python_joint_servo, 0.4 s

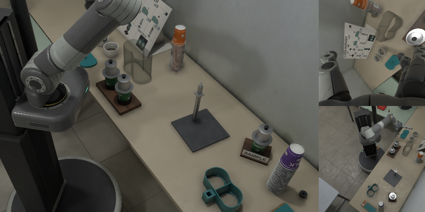R joints 3 44 109 136 112 -73 107, 175 476 385, 31 56 -76, -31 -70 -64, 152, tips 0 -108 166, 30 117 164, 0 87 178, -30 108 169. Torso joints 789. Base. Camera 530 -823 1217, -6 69 -73, 99 15 6
arm.servo_j([0.056, 0.769, 1.906, 2.378, 1.953, -1.278, 1.864])
arm.gripper.move(0.152)
arm.move_thumb(0.000, -0.108, 0.166)
arm.move_index(0.030, 0.117, 0.164)
arm.move_middle(0.000, 0.087, 0.178)
arm.move_ring(-0.030, 0.108, 0.169)
torso.move(0.789)
base.move(0.000, 0.000, 0.000)

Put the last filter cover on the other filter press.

arm.servo_j([0.061, 0.765, 1.919, 2.368, 1.969, -1.283, 1.854])
arm.move_thumb(0.000, -0.108, 0.167)
arm.move_middle(0.000, 0.086, 0.178)
